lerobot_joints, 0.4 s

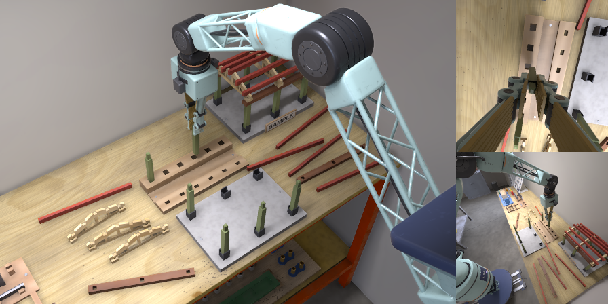R joints -6 42 80 0 58 -85, 918 86 176, 1 0 -100, -100 0 -1, 14. Torso joints 118. Base. Camera -61 730 1379, 52 -41 -75, -60 -80 3
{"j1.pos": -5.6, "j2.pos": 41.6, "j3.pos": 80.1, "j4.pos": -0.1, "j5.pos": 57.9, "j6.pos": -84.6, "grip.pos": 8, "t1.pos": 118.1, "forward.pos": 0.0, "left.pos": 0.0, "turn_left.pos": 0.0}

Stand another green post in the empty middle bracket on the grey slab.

{"j1.pos": -6.3, "j2.pos": 33.5, "j3.pos": 92.5, "j4.pos": -0.1, "j5.pos": 54.1, "j6.pos": -83.9, "grip.pos": 0, "t1.pos": 118.1, "forward.pos": 0.0, "left.pos": 0.0, "turn_left.pos": 0.0}
